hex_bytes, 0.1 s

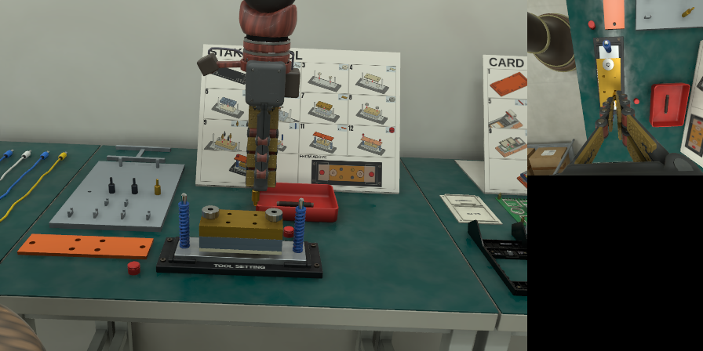R 9 307 721, 0 100 1, 0 -1 100, 3. Camera 1246, 2 39 92, 100 -4 0

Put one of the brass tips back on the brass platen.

7FB809855800800800FF5
